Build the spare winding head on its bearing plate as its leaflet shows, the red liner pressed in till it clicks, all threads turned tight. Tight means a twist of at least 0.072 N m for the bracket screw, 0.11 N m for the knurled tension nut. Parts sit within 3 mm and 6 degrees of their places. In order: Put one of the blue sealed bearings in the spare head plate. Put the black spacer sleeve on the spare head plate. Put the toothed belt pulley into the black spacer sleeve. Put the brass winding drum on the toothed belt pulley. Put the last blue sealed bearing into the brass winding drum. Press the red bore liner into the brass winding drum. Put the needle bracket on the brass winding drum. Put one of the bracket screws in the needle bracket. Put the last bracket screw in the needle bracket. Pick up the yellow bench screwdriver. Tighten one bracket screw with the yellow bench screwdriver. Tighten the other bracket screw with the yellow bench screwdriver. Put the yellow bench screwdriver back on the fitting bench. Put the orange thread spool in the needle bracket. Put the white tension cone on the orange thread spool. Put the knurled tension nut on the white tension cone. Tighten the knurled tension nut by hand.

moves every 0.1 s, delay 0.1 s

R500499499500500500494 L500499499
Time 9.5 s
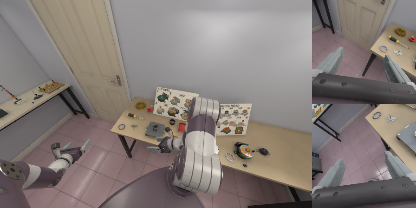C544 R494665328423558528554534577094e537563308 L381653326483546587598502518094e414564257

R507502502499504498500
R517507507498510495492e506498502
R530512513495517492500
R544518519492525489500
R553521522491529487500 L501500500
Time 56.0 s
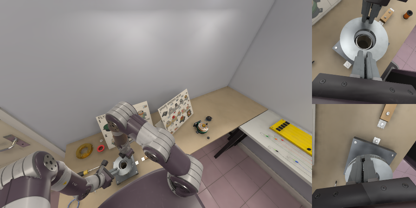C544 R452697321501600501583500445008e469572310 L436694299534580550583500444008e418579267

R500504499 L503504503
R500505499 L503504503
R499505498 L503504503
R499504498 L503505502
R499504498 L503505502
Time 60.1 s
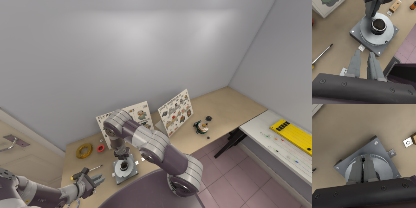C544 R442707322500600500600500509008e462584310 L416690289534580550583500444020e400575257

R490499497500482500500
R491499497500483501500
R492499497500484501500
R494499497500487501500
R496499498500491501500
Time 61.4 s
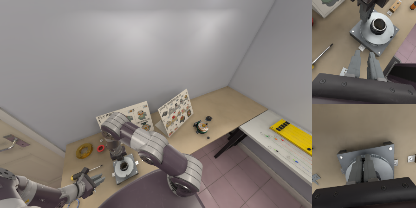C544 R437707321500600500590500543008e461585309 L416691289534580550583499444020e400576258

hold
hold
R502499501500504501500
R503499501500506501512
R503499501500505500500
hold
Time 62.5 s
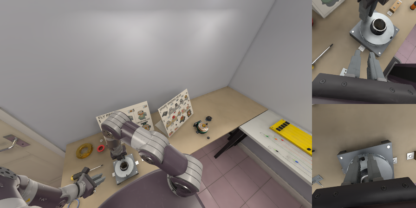C544 R438703321499600501593500537020e463581309 L417691289534580550583500444022e401575258

R515479502502521501500 L494502505498512508503
R520486504503530500500 L488504510499520513500
R523491505504535500500 L484505513500527518503
R524494505504537500500 L480505515502531520500
R525494504504537499500 L480504515504532519500
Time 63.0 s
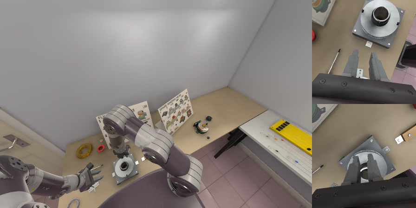C544 R447696323500600507599501485020e468573308 L409693295529588537553517417028e404574265

R525494504504537498500 L481504516505533518500
R525494504504537497500 L482504516506534517503
R526495504504537497500 L482504516506534516500
R526495504503537496500 L482504516506534514500
R526494503503538496500 L482503517505535514500
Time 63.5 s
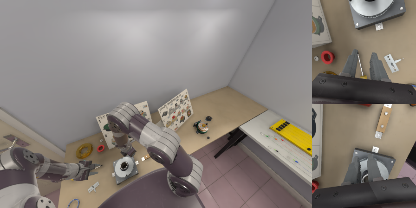C544 R460694326511599510568500427020e472570308 L399696304523593529488533406031e404577270

R526494503502538496500 L481503516504535514500
R526494503502538495500 L481504516503534515500
R526495502501537495500 L481504516502534515500
R525495501500537495500 L481504517502535513500
R525494501500536495500 L481504517502536512500
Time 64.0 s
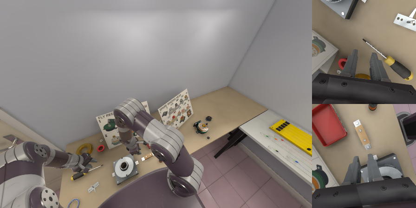C544 R473691327524597501506500400020e477569313 L388698312516596521427526436031e402581277

R525494502499537495500 L480504517501536511500
R525494501498537495500 L480504517500536511500
R524494501498536495500 L481504516499536511500
R523494501498536496500 L481504516499536511500
R523494500497537496500 L481503516499536510500
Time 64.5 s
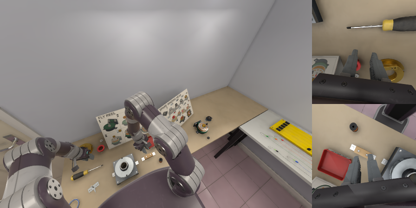C544 R485688328526595482442500419020e486567321 L378701321508599513400509497031e400588283

R523494500496537497500 L481503517498536509500
R522494501496537497500 L481504517497536508500
R522494501495536498500 L481504516497536507500
R521494501495536498500 L481503516497537506500
R520494501495536499500 L481503516496537505500
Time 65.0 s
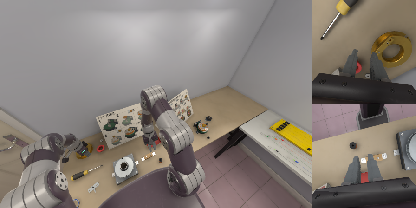C544 R496685328510591461404499473020e500566330 L367703330501600504420498560031e398597289

R520494502495537499500 L481504516495537506500
R520494503495537500500 L480504516495536506500
R520494503495536501500 L480503516495535507500
R519494504495536501500 L482503516496533507500
R519494504496537502500 L486502512497526506500
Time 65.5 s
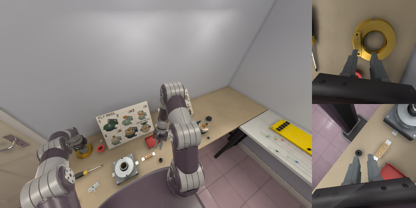C544 R505682329480587455408499540020e520565335 L356706339490599497473501596031e397610295

R519494504496537502500 L490501508499517504500
R520494505496537503500 L495500503500508502500
R520493506497536504500 L499500500
R520494507498536504500
R520494507498536504500
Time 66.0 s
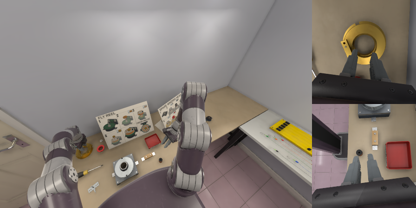C544 R515679333450583474454499589020e541564332 L354706341486599497489501599031e397613296

R519494507498535504500
R518494507499532504500
R515496505499525503500
R510497503500517502500
R505498502500509501500
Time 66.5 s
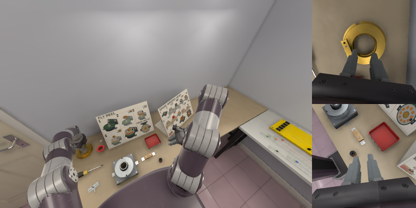C544 R523677337438579502503500600020e553563325 L353706341486599497489501599031e397613296

hold
R500499499
hold
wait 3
L500499498
hold
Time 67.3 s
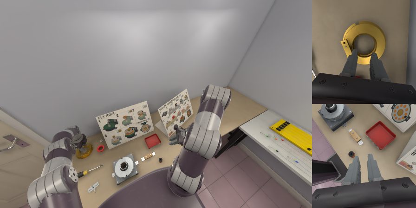C544 R524677337438578503506500600020e554563324 L353706341486599497489501599031e397612296

hold
L500499499
hold
L498502499
L494509498
L491515497
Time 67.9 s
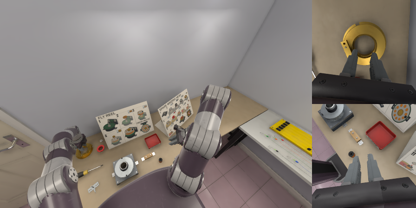C544 R524677337438578503506500600020e554563324 L352708341486599497489501599031e396615296

L490518497
L493516498
Re501500501 L497512498e497510501
L499507499e498503501
Re502499506 Le500501500
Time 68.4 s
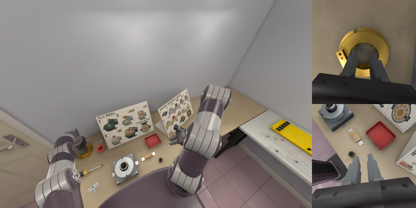C544 R524676337438578503506500600020e554563324 L349715340487599497489501599031e394623295

L500499499501500501534
hold
hold
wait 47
L500499499
hold
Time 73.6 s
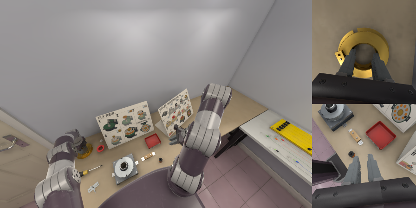C544 R524676337438578503506500600020e555562325 L349715340486599498489501599040e394622295

hold
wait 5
L500492499
L500484499
L500477500
L500474501
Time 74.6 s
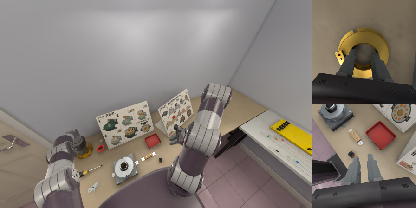C544 R524676337438579503506500600020e556562325 L350713339486599497489501599040e395617295

L501482500
L501490499
hold
hold
hold
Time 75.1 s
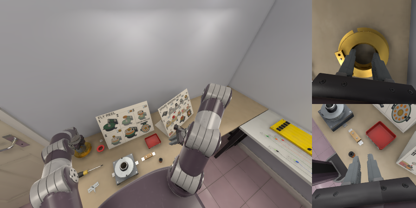C544 R524676337438578503506500600020e555562325 L350709340486599498489501599040e395615295

hold
hold
hold
hold
hold
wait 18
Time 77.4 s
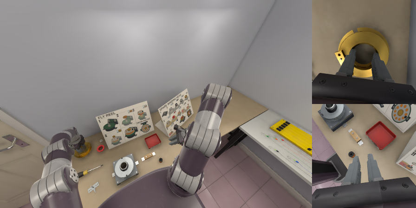C544 R524676337438578503506500600020e555562325 L350709340486599498489501599040e395615295

hold
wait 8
L510491496500497500500
L521487492500492500500
L534481487500486500500
L544477484500481500500
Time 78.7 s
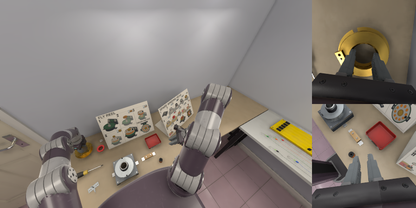C544 R524676336438579503506500600020e556562325 L357706337486599497478500597040e398605295

L550475482499479500500
L552475481499478500500
L551475480499478500500
L551476480499478499500
L552479480499477499500
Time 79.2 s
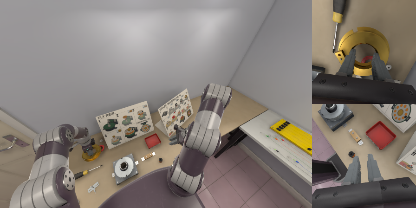C544 R524676337438578503506500600020e555562325 L382695328488599492441499581040e411585293

L552481480499477500500
L553485480499477500500
L554489480499477499500
L554493479499477499500
L554495479499477500500
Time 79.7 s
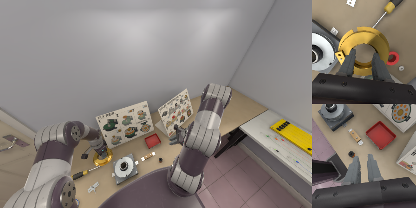C544 R524676337438578503506500600020e555562325 L410690319493599488413499549040e425574290

L553496479499477500500
L553496479499477499500
L552496480499477499500
L548497481499479500500
L533502486499486500500
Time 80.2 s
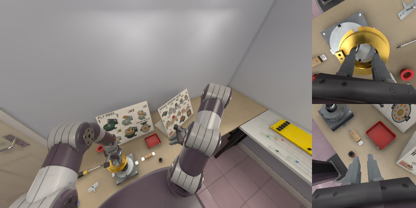C544 R523676337438578503506500600020e554562326 L437690310498599486400499510040e440571288

L517506491499492499500
L506504496
hold
hold
hold
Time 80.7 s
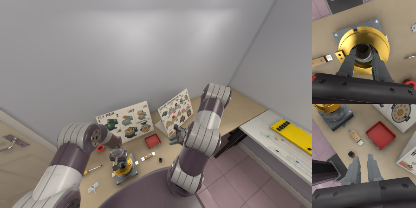C544 R524676337438578503506500600020e555562325 L442693308500599486400500502040e442573289

L501496498
hold
hold
hold
hold
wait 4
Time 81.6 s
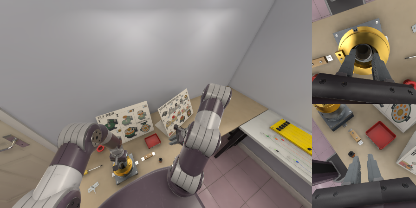C544 R523676337438578503506500600020e554562325 L442694308500599485400500503040e442573289

hold
hold
hold
hold
hold
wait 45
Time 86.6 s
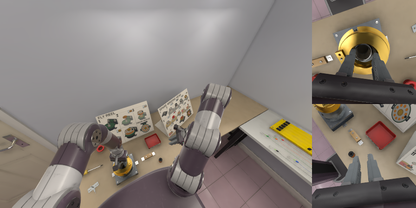C544 R523676337438578503506500600020e554562326 L442694308500599485400500503040e442573289

hold
hold
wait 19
L500496499503500500500
L500496499506500500500
L500497498509499499500
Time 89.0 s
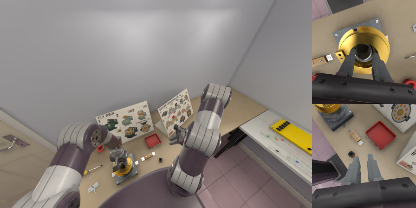C544 R523676337438578503506500600020e554562325 L442694308500599490400500503040e442572288

L501497498510499498500
L501497499508500499500
L500496499506500499500
hold
hold
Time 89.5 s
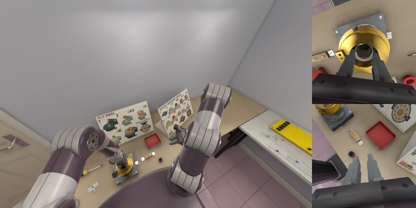C544 R523676337438578503506500600020e554562326 L442695308502600503400502502040e442571285

hold
L500496499
hold
hold
hold
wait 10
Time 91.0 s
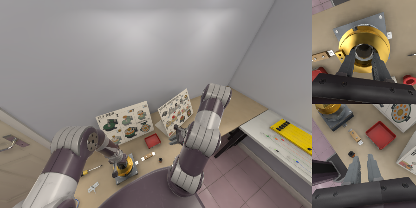C544 R523676337438578503506500600020e554562326 L442695308502600503400502502040e442571285

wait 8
L500495499501500500500
L500497499502500500500
L499499500503500499500
L499500500503500499500
L499500500
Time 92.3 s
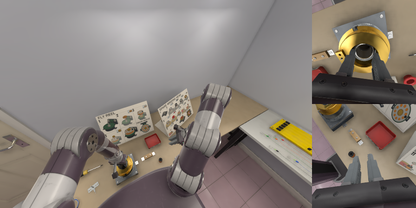C544 R523676337438578503506500600020e554562326 L442696309502600506400502502040e441572284

L499501498
L500501498
L500501498
L500500499
L499500499
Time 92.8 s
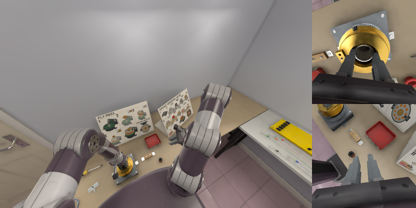C544 R523676337438578503506500600020e554562326 L442699309502600506400502502040e441575285

L500501498
L500502498
L500501499
hold
hold
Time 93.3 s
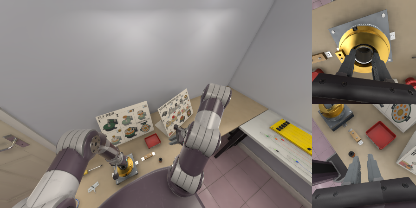C544 R523676337438578503506500600020e554562326 L442700309502600507400502502040e441576287

hold
hold
hold
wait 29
L499501499500500499496
hold
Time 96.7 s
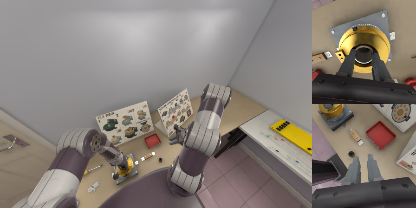C544 R523676337438578503506500600020e554562326 L442700309502600507400501502040e441576287

L500501499500500499495
hold
hold
hold
R500499499500500500504 L501501499
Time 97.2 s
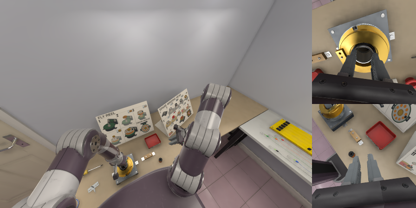C544 R523676337438578503506500600020e554562326 L442700309502600507400502502035e441576286

R495499496500499500500 L500495498
R485499491500498500508 L499486497499498500500
R472499485500496500500 L493478493498490500500
R460499479501494500508 L485474486495479499500e491476491
R453499474501493500500 L478473481493471499500e486476486
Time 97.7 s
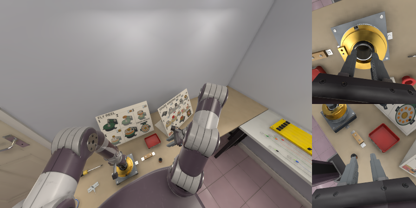C544 R515676333438578501501500600039e546561327 L440694307501600505400502492035e439569284

R450498471500492501508 L475473478492467499500
R450498472500492501500 L476473477492466498500
R450498472500492501508 L477473477492465497500
R449498472500493502500 L477472477493465496500
R449498472500493502508 L477472478493465495500
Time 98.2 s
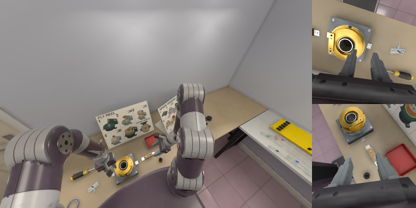C544 R490676319439579492487500599055e523561325 L428679297507600494422502437035e430557273

R450498472500492502500 L477473479494465494500
R450498472500492502508 L477473479494465494500
R450498472500492502500 L478473479495465493500
R450498472500492502505 L478472481496465493500
R450500473500493502500 L479472481497465493500
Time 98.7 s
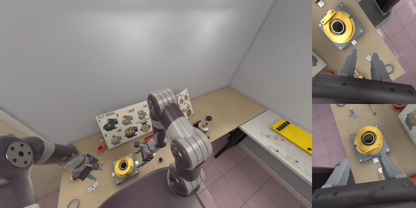C544 R464676306439578483474500596076e498562313 L416665286523597496474502403035e423549259

R450503473500493502500 L478472482498465492500
R452507473499493502500 L478472483499465492500e494488477
R452512473499492501500e480508490 L477472483500465492500e493486479
R453515474500492501500 L477472483501465493500e495486479
R454517474500493502500 L476473484502465493500
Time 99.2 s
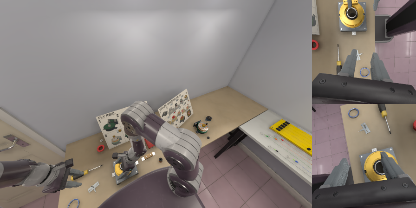C544 R438682292442577474460501592076e481570300 L404651277535593514537501407035e421543247

R455518475500493502500 L477473485503467494500
R456518476500493501500 L478474486504469494500
R458516477500494501500 L482479489504474495500
R461515479499494501500 L487484492502482497500
R462514480499494502500 L492491495501489498500
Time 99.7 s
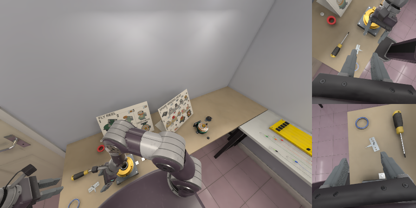C544 R415692280445577468450500586076e466582293 L392639271530587539579500439035e423539239

R460515479500494502500 L497496498501494499500
R456517477500494501500
R455518476500493501500
R455518475500493502500
R456517476500494502500
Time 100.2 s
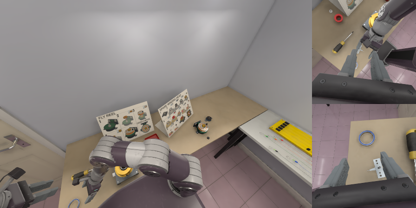C544 R393702268449576461439500579076e455598286 L391638270527587542584500445035e423538238

R459515479499494501500
R468511484499495501500
R479507490
R490502495500499502500
R497500499
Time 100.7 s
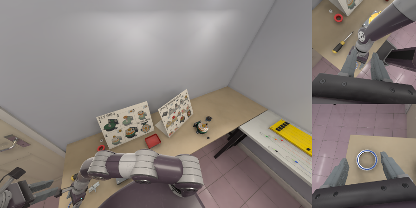C544 R377709260452576456433501574076e450612282 L391638270528587541584500445035e423538238

hold
hold
hold
hold
Le498497500
L502499500
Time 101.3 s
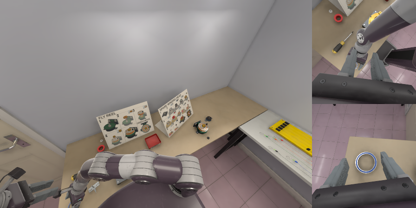C544 R376709260451575456432500574076e450612282 L391638270528587541584500445035e423538238

R502499501
hold
hold
hold
R499504497
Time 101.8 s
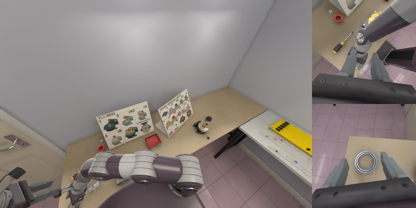C544 R376709260451575456432500574076e450612282 L391638270528587541584500445035e422538238

R496511495
R495517495
R496518496
R498516497
R499511498
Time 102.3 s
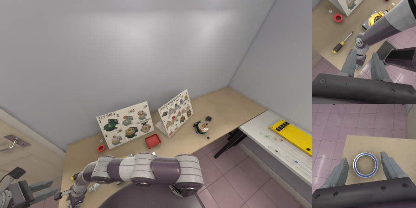C544 R374717258452575456432500574076e450622281 L391638270528587541584500445035e423538238

R500506499
hold
hold
R501499500500500500460
R501499500500500500460
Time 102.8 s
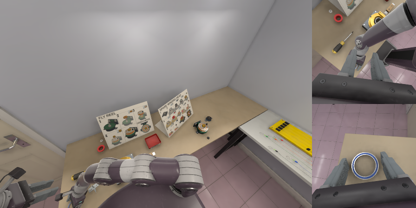C544 R373719258452575456432500574074e450625281 L391638270528587541584500445035e422538238

R502499500500500500460
R502499500500500500490
R501499500500500500490
R501499499500500500490
hold
hold
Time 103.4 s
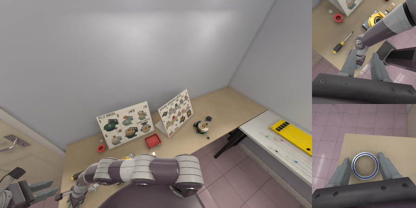C544 R373719258452575456432500574064e450625281 L391638270528587541584500445035e422538238

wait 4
R502499500
hold
R502499500
hold
hold
R502489500
R504479501
R511472507500501500500
